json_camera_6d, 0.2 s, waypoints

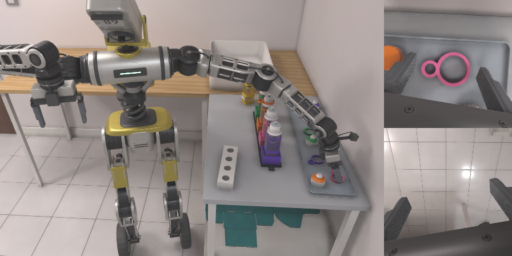R -385 -22 970, 2 81 58, 99 -11 12, 110. L 563 165 1245, 42 80 43, -27 56 -78, 84. Base. Camera 903, -2 -81 -58
{"right": {"position": [-0.385, -0.022, 0.970], "rotation": [-0.161, -0.570, 0.806, 0.987, -0.109, 0.121], "gripper": 0.110}, "left": {"position": [0.563, 0.165, 1.245], "rotation": [0.866, -0.214, -0.453, -0.269, 0.564, -0.781], "gripper": 0.084}, "base": [0.000, 0.000, 0.000]}

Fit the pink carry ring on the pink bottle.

{"right": {"position": [-0.385, -0.022, 0.970], "rotation": [-0.161, -0.570, 0.806, 0.987, -0.109, 0.121], "gripper": 0.110}, "left": {"position": [0.562, 0.176, 1.253], "rotation": [0.865, -0.214, -0.453, -0.269, 0.564, -0.781], "gripper": 0.084}, "base": [0.000, 0.000, 0.000]}
